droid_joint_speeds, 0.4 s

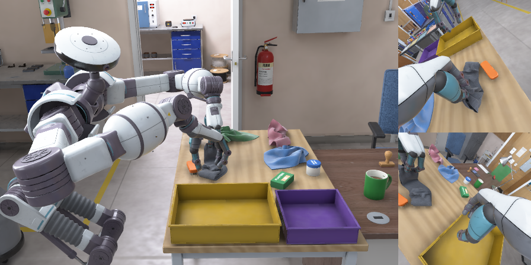R joints 148 78 -99 132 80 -65 37, 614 -276 160, 0 1 -100, 93 36 0, 50, tips 21 23 153, 30 93 154, 6 94 154. L joints 118 49 -76 118 95 -68 -11, 632 56 93, -1 8 -100, -20 98 8, 0, tips 19 -46 153, 32 -61 154, 6 -63 153. Torso joints 280. Base. Camera 621 -1490 757, -3 93 -37, 100 2 -3

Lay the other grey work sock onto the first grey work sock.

[0.01, 0.02, 0.01, 0.00, -0.01, -0.03, 0.02, 0.58, 0.000, 0.000, 0.000, 0.000, 0.000, 0.000, 0.000, 0.000, 0.000, 0.01, -0.04, 0.00, -0.02, 0.01, -0.03, -0.03, 1.00, 0.000, 0.000, 0.000, 0.000, 0.000, 0.000, 0.000, 0.000, 0.000, 0.001, 0.000, 0.000, 0.000]
